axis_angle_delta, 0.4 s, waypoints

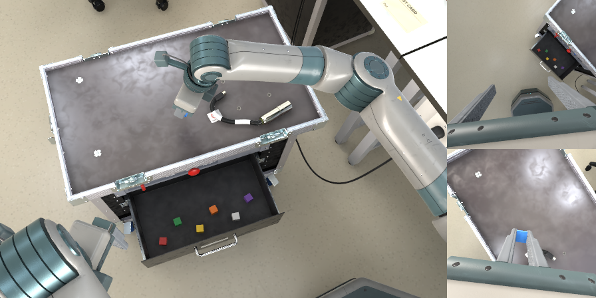R 775 -401 592, 29 -2 -96, -3 -100 1, 24. L 723 39 799, 0 0 -100, 0 -100 0, 128. Camera 539 32 1485, 11 -38 -92, -94 -33 2

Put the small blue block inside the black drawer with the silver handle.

right position: -7.4 12.3 -2.0; rotation: -0.65 -0.42 -0.64 11.1; gripper: 0.0
left position: 0.0 0.0 0.0; rotation: -0.64 -0.77 0.04 0.1
